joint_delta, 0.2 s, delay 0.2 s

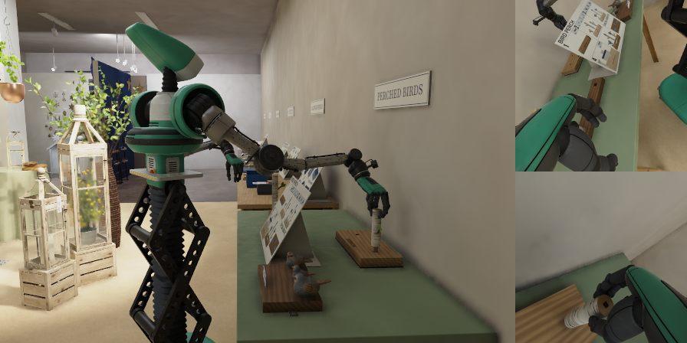R joints 40 32 2 50 -14 -84 74, 499 -618 977, 0 -3 -100, -9 -100 3, 24, tips 15 28 124, 24 66 125, 6 67 125, -10 43 56, -22 42 51. L joints 29 36 -17 84 77 -95 -73, 461 241 1005, -1 0 -100, 0 100 0, 50, tips 15 -14 124, 24 -79 125, 6 -79 125, -10 -41 66, -22 -39 60. Torso joints 418. Base. Camera -663 -1407 1309, 61 78 -13, 79 -62 0

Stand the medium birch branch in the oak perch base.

R501497499487498512506485t501524492i498487496m500487495r500500500l500500500 L500500500500500500500499t500500500i500500499m500501500r500500500l500500500 B500500500
